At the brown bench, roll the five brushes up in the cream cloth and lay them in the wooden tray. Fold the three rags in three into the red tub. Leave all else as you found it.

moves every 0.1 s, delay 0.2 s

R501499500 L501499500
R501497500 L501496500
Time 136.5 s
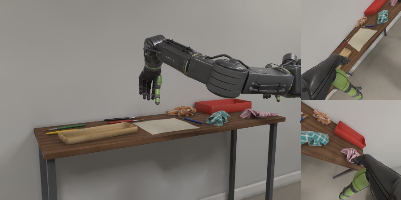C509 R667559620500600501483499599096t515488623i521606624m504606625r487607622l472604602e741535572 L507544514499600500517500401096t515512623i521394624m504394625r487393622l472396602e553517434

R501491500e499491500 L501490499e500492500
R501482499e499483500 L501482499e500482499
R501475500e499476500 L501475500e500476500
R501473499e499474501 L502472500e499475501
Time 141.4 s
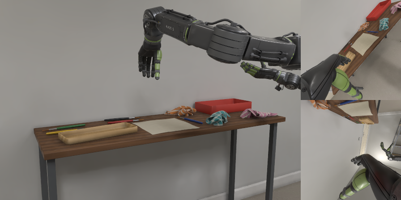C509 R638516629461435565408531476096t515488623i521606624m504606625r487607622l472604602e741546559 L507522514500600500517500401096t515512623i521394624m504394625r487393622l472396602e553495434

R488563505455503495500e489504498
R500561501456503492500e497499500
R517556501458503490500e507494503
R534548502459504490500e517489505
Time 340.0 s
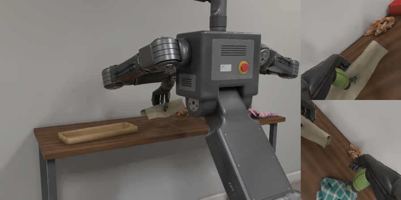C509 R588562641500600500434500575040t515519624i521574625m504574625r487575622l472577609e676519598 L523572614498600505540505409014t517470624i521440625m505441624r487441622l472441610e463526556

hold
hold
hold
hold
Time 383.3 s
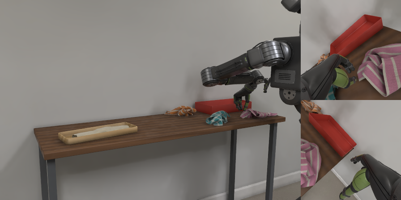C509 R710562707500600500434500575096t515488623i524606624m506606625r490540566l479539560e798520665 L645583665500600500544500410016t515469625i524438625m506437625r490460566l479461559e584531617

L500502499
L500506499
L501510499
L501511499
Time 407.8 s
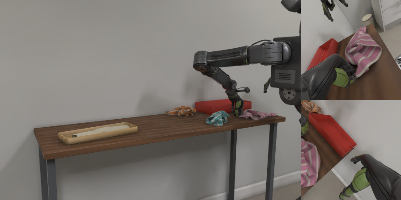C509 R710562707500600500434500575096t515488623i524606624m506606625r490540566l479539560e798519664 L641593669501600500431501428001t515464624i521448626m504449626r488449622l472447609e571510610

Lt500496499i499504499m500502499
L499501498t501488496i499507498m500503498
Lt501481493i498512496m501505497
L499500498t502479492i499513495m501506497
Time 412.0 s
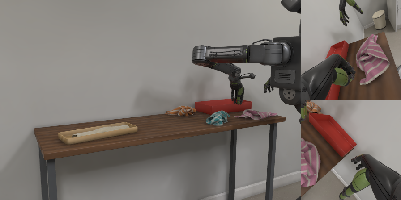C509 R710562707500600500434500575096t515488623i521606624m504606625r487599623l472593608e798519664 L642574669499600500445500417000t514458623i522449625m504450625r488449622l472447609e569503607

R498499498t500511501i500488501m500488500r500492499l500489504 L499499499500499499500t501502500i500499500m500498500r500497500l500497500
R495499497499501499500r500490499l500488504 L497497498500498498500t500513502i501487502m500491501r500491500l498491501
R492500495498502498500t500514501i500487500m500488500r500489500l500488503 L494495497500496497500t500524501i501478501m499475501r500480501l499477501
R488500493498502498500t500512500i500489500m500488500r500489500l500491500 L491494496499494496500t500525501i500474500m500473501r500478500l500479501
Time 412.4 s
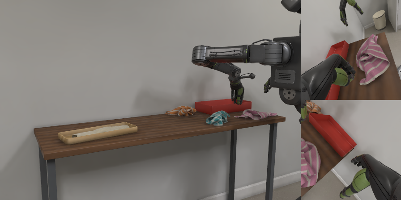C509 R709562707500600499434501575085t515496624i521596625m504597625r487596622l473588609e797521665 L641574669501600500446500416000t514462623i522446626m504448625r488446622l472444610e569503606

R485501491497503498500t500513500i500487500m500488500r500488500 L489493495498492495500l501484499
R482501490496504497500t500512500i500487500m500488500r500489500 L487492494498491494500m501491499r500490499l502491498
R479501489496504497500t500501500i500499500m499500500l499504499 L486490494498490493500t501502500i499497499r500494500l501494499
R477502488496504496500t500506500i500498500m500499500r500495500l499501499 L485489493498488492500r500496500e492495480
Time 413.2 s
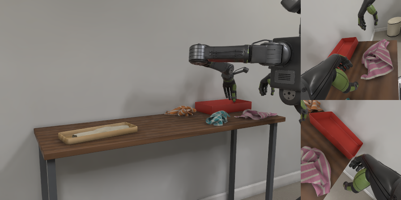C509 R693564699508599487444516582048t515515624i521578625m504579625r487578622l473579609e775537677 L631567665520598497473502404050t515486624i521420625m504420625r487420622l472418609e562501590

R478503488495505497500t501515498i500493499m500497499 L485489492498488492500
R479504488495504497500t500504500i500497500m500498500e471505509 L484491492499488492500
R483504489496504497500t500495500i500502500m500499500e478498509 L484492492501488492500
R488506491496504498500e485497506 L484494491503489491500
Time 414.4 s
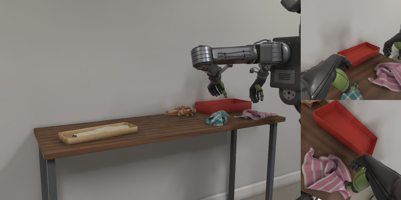C509 R675573686515593466462537585044t515517624i521576625m504576625r487577622l472579609e751541685 L611559656553581526526514404050t515486624i521420625m504420625r487420622l472418609e561505552

R495507494497503499500e492499502 L488497492505492493500
R496506495498502499500 L490497494504493494500
R497504496499502499500 L493498495503494495500
R498503497 L495498496502496497500
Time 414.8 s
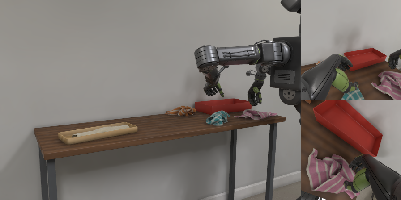C509 R672577683516591462466541584044t515517624i521576625m504576625r487577622l472579609e748541686 L605557653557572539539517410050t515486624i521420625m504420625r487420622l472418609e564505544

R499502498499501500500 L497498497502498498500
hold
R501499499
hold
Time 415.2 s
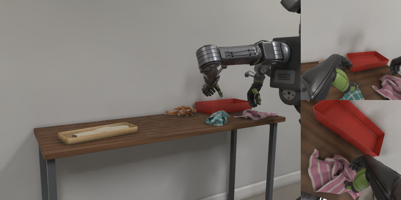C509 R671578682516591461467542585044t515517624i521576625m504576625r487577622l472579609e747542685 L603557652558569543543518412050t515486624i521420625m504420625r487420622l472418609e564505541

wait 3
R502499501 L503498500500499500500
R503499501 L503498501
hold
hold
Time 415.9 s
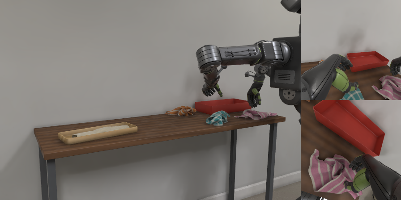C509 R671578683516591461467542585044t515517624i521576625m504576625r487577622l472579609e747542685 L604557652558569543544518412050t515486624i521420625m504420625r487420622l472418609e564505542

hold
R501500499
R501502498
R502504497
R502504496
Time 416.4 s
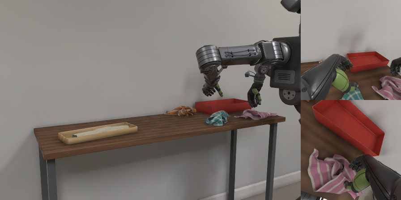C509 R671578682516591461467542585044t515517624i521576625m504576625r487577622l472579609e747542685 L604557652558569543544518412050t515486624i521420625m504420625r487420622l472418609e564505542

R502504496
R502504497
R502505497
R502505497
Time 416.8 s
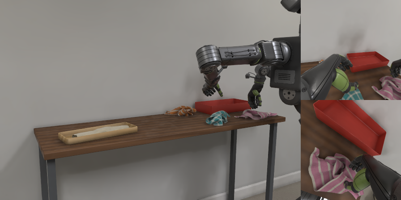C509 R672581681515591461467542585044t515517624i521576625m504576625r487577622l472579609e748543684 L604557652558569543544518412050t515486624i521420625m504420625r487420622l472418609e564505542

R502504497
R502504497
R502504497
R503504497
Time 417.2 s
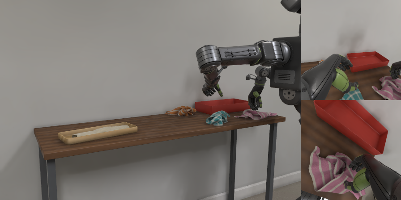C509 R672583680515591461467542585044t515517624i521576625m504576625r487577622l472579609e748544683 L604557652558569543544518412050t515486624i521420625m504420625r487420622l472418609e564505542

R503504497
R502504497500499500500
R501504497
R502504497
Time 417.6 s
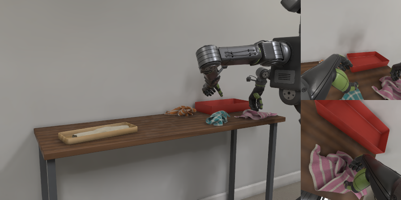C509 R672585679516591461467542584044t515517624i521576625m504576625r487577622l472579609e749545683 L604557652558569543544518412050t515486624i521420625m504420625r487420622l472418609e564505542

R502504496
R502504496
R502504497
R502504497
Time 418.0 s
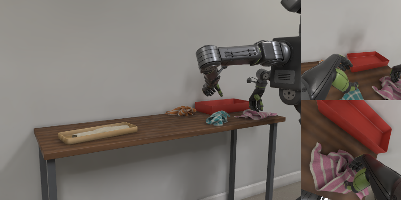C509 R673587677516591461467542584044t515517624i521576625m504576625r487577622l472579609e749546682 L604557652558569543544518412050t515486624i521420625m504420625r487420622l472418609e564505542

R502504497
R502503497
hold
hold
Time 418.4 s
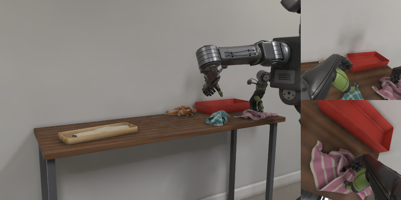C509 R673589676516591461467542584044t515517624i521576625m504576625r487577622l472579609e750547681 L604557652558569543544518412050t515486624i521420625m504420625r487420622l472418609e564505542

hold
Rt500501500i500499500m500499500r500498500l500499500
Rt500512500i500489500m500488500r500488500l500488500
hold
R501500500t500502500i500499500m500499500r500495500l500495500
R501501500500500501500t501510498i500495499m500498499r500495500l500496500
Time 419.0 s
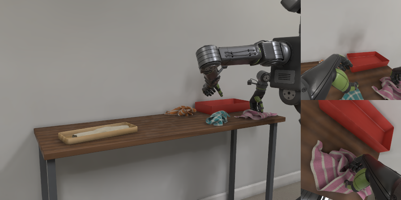C509 R673589676516591461467542584027t515526624i521568625m504567625r487568622l472570609e750547681 L604557652558569543544518412050t515486624i521420625m504420625r487420622l472418609e564505542

Rt501517495i500491498m500496499r500495500l500496500
R502500500t502522493i500487497m500492498
R502500500500501500500t501515495l501497500
Ri500495499m500496499r500498500l501497500
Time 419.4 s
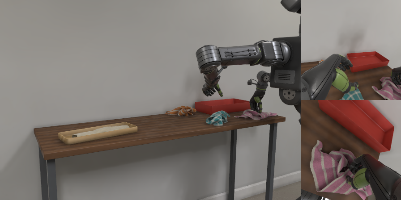C509 R673590676515591461466542584005t516541620i521560623m504563624r487563622l472565609e750547681 L604557652558569543544518412050t515486624i521420625m504420625r487420622l472418609e564505542

Rt500502500i500497500m500498500r500498500
Rt500499501i500498500r500497500l500497500
Rt499497502i500499500m500500501r500497500l500497500
Rt499495503i500501501
Rt499494503r500498500l500498500
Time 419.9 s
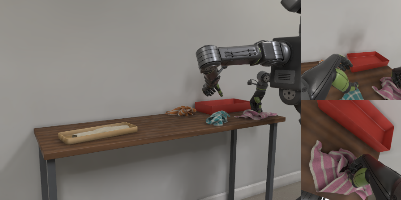C509 R673590676515591461467542584000t516544620i521558624m504560624r487559622l473561609e750547681 L604557652558569543544518412050t515486624i521420625m504420625r487420622l472418609e564505542

Rt500495502r500498500l500498500
hold
Rt500502500i500498500m500498501r500498500
R501500499t501510497i500495499m500497500l500499500
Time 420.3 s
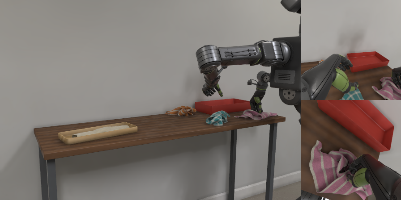C509 R673590676515591461467542584007t516537623i521559625m504560624r488557622l473558609e750547681 L604557652558569543544518412050t515486624i521420625m504420625r487420622l472418609e564505542

R501501498t502517493i499491497m500494498
R502501497t502517493i499491497m500494498r500498500l500498500
R502501497i499491497
Ri500491497
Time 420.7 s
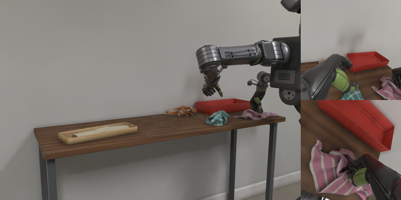C509 R673590676515591461467542584000t516545621i520556624m504556624r487555622l472557609e750548681 L604557652558569543544518412050t515486624i521420625m504420625r487420622l472418609e564505542

R501500498500499500500m500497499r500499500l500498500
Ri500490497r500499500
Rt501513494i499490496m500497499
Ri499489496r500499500l500499500
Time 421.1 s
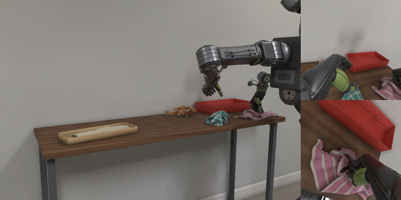C509 R673591675516591461466542584000t516545621i521556625m504554623r487553622l472555609e751548680 L604557652558569543544518412050t515486624i521420625m504420625r487420622l472418609e564505542

Rt501514494
hold
Rm501497499r500499500
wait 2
R502496500501500501500
R502492501502500501500
R502488501504501502500
R502485501505501502500
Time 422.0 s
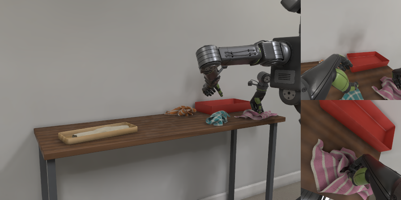C509 R673590675515591462466541585000t516545621i521556625m504554624r487552622l472554609e751547681 L604557652558569543544518412050t515486624i521420625m504420625r487420622l472418609e564505542

R502484502505500502500l500499500
R502484502505500502500
R502484502505500502500
R502485501505500502500
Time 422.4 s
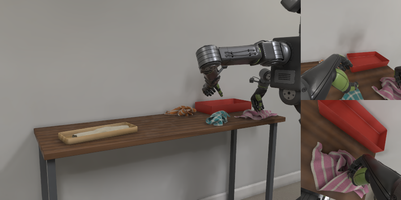C509 R674584676512594468466534588000t516545621i521556625m504554624r487552622l472553609e751546682 L604557652558569543544518412050t515486624i521420625m504420625r487420622l472418609e564505542

R502488501504500502500
R502490501503500501500
hold
R501498500501500500500
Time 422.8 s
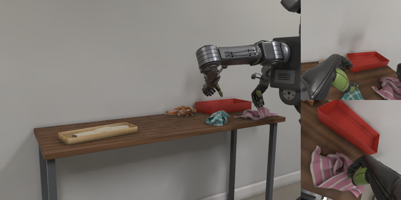C509 R674579677510596474465527590000t516545621i521556625m504554624r487552622l472553609e751544683 L604557652558569543544518412050t515486624i521420625m504420625r487420622l472418609e564505542

hold
R501499499
hold
R501497500
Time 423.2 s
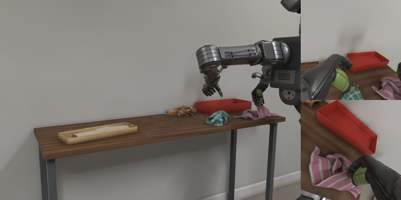C509 R674578678510597476465526590000t516545621i521556625m504554624r487552622l472553609e751544683 L604557652558569543544518412050t515486624i521420625m504420625r487420622l472418609e564505542

R501494500501500501500
R501491500
R501488501501499501500e499492505
R500485501501499501500e498486509
R500483501502499501500e498481511
